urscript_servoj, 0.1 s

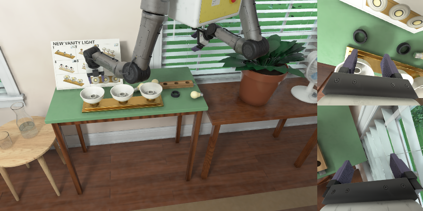R joints -40 -3 13 131 32 -49 99, 268 -257 230, 72 19 -67, 64 -56 53, 94. L joints -1 16 10 90 19 -84 149, 406 401 125, 13 -4 -99, -36 -93 -1, 61. Torso joints 620. Base. Camera -715 850 874, 60 -50 -63, -63 -78 2
servoj([-0.6914, -0.0536, 0.2225, 2.2791, 0.5510, -0.8619, 1.7293]) # right
rq_move(0) # right
servoj([-0.0193, 0.2765, 0.1790, 1.5644, 0.3351, -1.4712, 2.6014]) # left
rq_move(90) # left
set_torso([0.620])
set_base([0.000, 0.000, 0.0000])

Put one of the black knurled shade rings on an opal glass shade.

servoj([-0.6920, -0.0524, 0.2229, 2.2780, 0.5527, -0.8610, 1.7288]) # right
servoj([0.1333, 0.3206, 0.1138, 1.3230, 0.3182, -1.4753, 2.5272]) # left
set_base([0.000, 0.000, 0.0001])
